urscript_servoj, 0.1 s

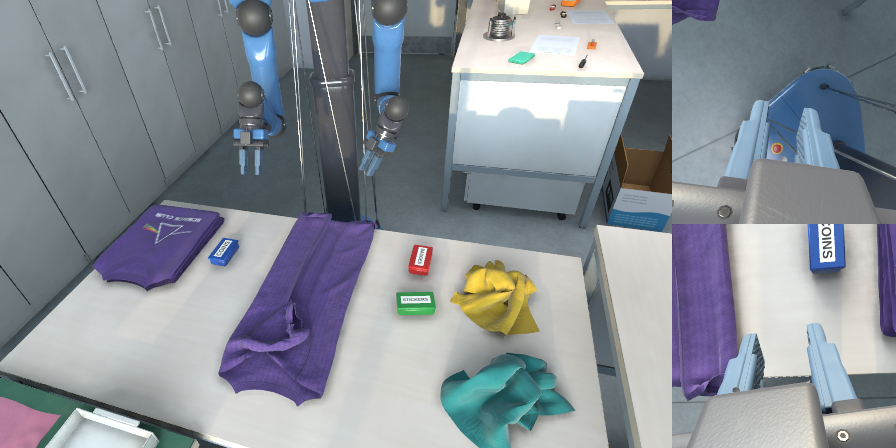R joints -2 0 139 -6 -110 8, 465 -222 1021, 49 -8 -87, -15 -99 0, 36. L joints 4 -22 137 28 -103 -41, 322 127 915, 19 -45 -87, -75 -64 18, 25. Torso joints 697. Base. Camera 1590 141 1713, -77 -8 -63, -4 100 -8
servoj([-0.0419, 0.0086, 2.4196, -0.1044, -1.9120, 0.1345]) # right
rq_move(157) # right
servoj([0.0612, -0.3876, 2.3871, 0.4963, -1.7922, -0.7160]) # left
rq_move(188) # left
set_torso([0.697])
set_base([0.000, 0.000, 0.0000])

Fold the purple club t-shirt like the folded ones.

servoj([-0.0384, 0.0096, 2.4170, -0.1021, -1.9110, 0.1328]) # right
servoj([0.0566, -0.3858, 2.3862, 0.4945, -1.7916, -0.7119]) # left
set_base([-0.007, 0.044, -0.0736])
